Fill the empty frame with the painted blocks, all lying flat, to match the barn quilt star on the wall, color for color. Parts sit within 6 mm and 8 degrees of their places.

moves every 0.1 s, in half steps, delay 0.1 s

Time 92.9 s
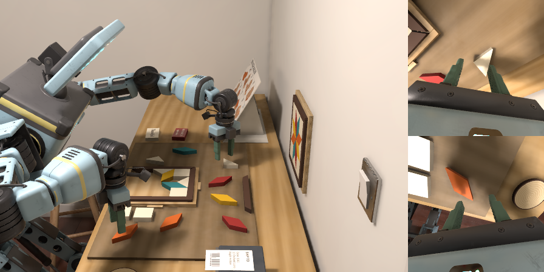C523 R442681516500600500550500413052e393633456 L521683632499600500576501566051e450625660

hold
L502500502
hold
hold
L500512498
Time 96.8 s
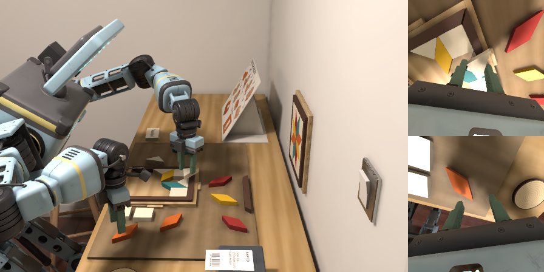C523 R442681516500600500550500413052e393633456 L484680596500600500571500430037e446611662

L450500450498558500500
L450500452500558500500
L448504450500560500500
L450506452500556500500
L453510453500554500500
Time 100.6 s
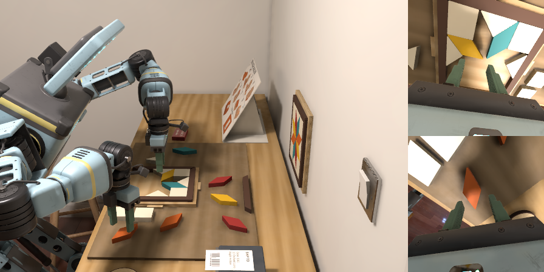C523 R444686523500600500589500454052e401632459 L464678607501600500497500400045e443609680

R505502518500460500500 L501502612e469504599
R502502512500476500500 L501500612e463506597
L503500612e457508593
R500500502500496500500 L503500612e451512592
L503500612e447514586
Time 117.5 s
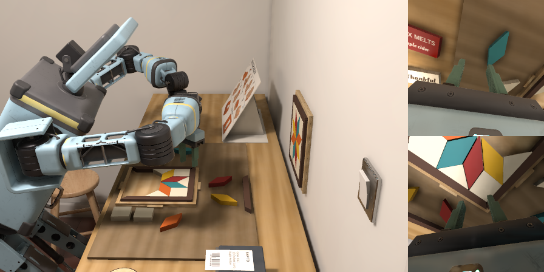C523 R487681610500600500426500567046e469628535 L475678676500600500503500400045e422616732

R512514492500518500500
R524514487500536500500
R537510479500550500500
R541506475500558500500
R541502475500560500500e498494490
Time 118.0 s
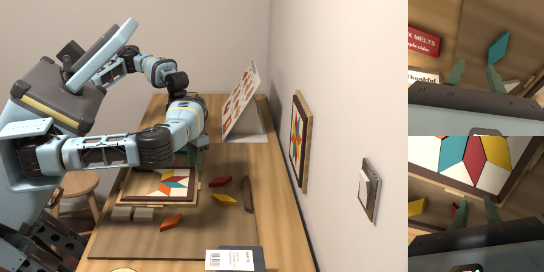C523 R494684606500600500454500589032e469630533 L475678676500600500503500400045e422616732

R543500475500562500500
R543498477500562500500
R543500475500562500500
R543500475500560500500
R541500475500560500500e500494500
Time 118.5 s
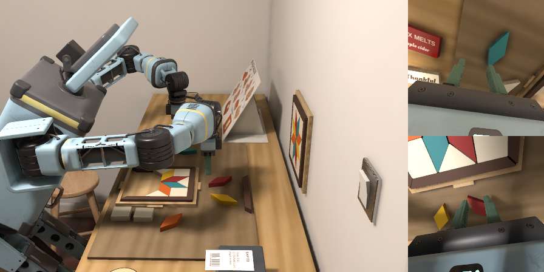C523 R506684599500600500511500599032e469630532 L475678676500600500503500400045e422616732

R541500475500562500500
R543498475500562498500
R543500477500560500500
R543500477500560500500
R541500475500560500500
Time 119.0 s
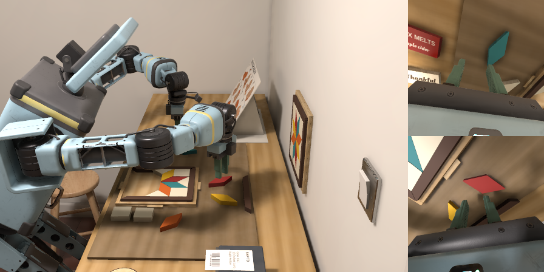C523 R518684593500600500564500577032e469630533 L475678676500600500503500400045e422616732

R541500475500560500500e500496510
R543500475500562500500
R543500477500562498500
R541504477500560500500
R541508477500560500500
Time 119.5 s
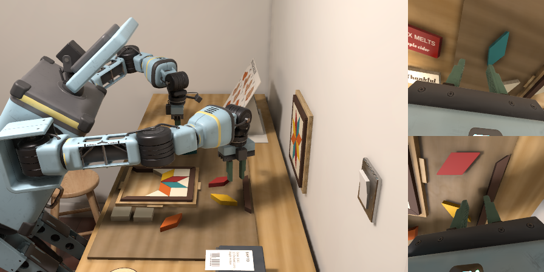C523 R529684586500600500595500530032e469630537 L475678676500600500503500400045e422616732

R539510477500556500500
R528510483500540500500
R518508488500524500500
R508504496500512498500
hold
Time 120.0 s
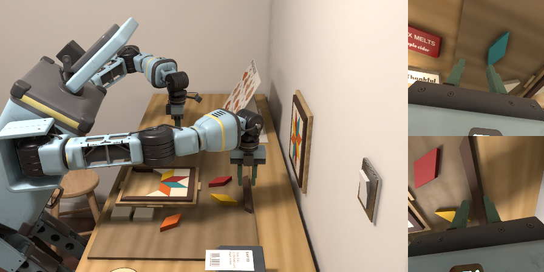C523 R536686582500600500600500497032e469632542 L475678676500600500503500400045e422616732

hold
hold
R500518500500498502500
R500534502
R500536502
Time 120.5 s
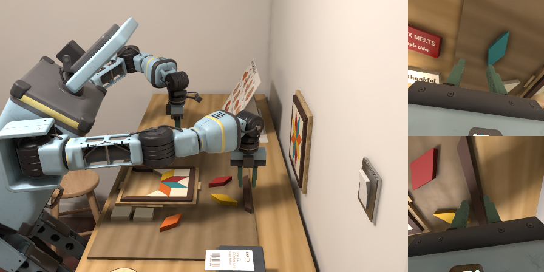C523 R535690582499600500600501497032e469634543 L475678676500600500503500400045e422616732

R500524500
R500512500
R500504500
hold
hold
R500500500498500500481
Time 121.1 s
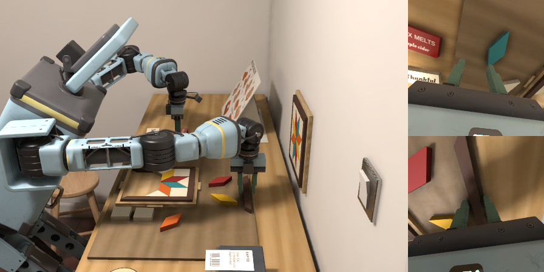C523 R536693583500600500600500497032e469636543 L475678676500600500503500400045e422616732

Re498492502
R500500500
hold
hold
R500500500500500500492
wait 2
R500482500
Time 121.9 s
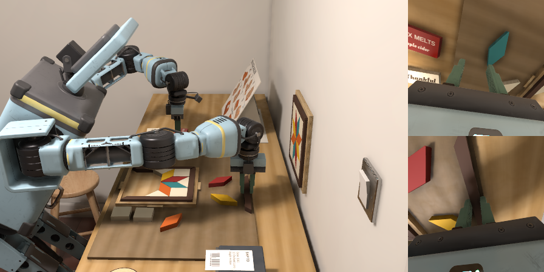C523 R535693582500600500600500497018e469635543 L475678676500600500503500400045e422616732

R498464500500498500500
R490458502500492500500
R480464503500482500500
R462470505500464500500
R444480507500450500500
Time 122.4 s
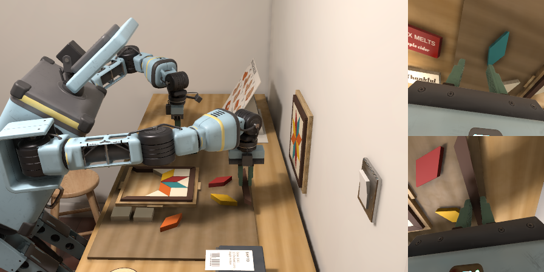C523 R533684583500600500600500507018e469630537 L475678676500600500503500400045e422616732

R436488508500442500500e492484438
R434494508500440500500e493486450
R432498510500438502500e493492458
R432500510500438502500
R432502510500438502500
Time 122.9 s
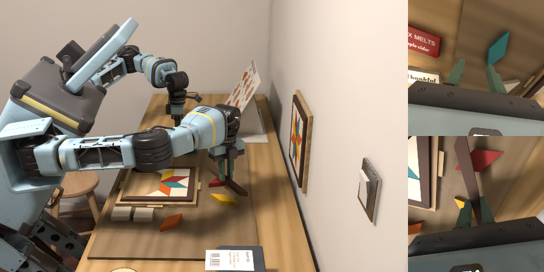C523 R515682585500600500581500559018e467628523 L475678676500600500503500400045e422616732

R432502508500438502500
R434500508500438500500
R434500510500438500500e495496480
R434500510500440502500e494492484
R434500510500440502500
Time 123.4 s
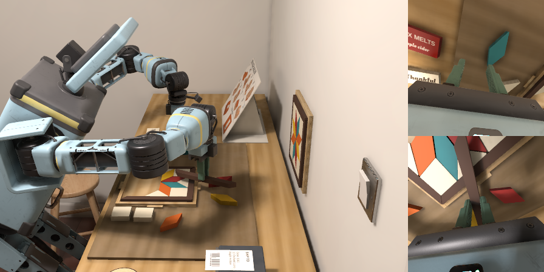C523 R496682588500600500534500594018e465627517 L475679676500600500503500400045e422616732

R434500510500440500500
R432502508500438500500
R434500508500438500500
R434500510500440502500e500498500
R434500510498440502500e500494502
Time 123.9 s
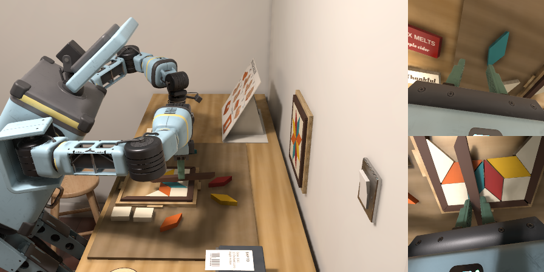C523 R478682590500600500477500597018e465628514 L475678676500600500503500400045e422616732

R432500510498440500500
R434498510500438500500
R434502508500438502500
R434500510500440502500
R432502510500440500500e504494518
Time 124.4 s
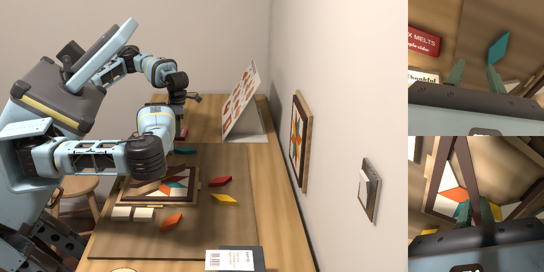C523 R460682593500600500427500569018e465629516 L475678676500600500503500400045e422616732

R432502510500438500500 Le500500500
R432504510500438500500
R434510508498442502500
R440508508500446502500e505500532
R454510507500458502500
